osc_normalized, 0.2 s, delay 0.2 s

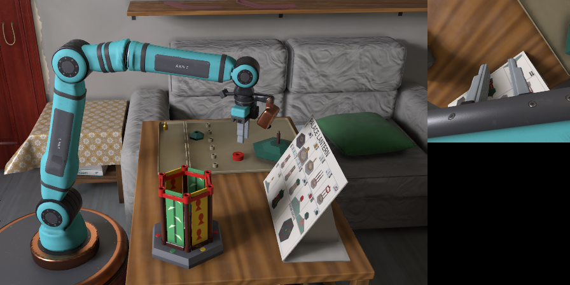R 745 55 204, -1 0 -100, 22 98 -1, 30. Base. Camera 944 -1379 931, -18 87 -46, 98 21 0

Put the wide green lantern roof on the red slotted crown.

[0.100, 0.275, -0.056, 0.000, 0.000, 0.000, 0.46, 0.000, 0.000, 0.000]
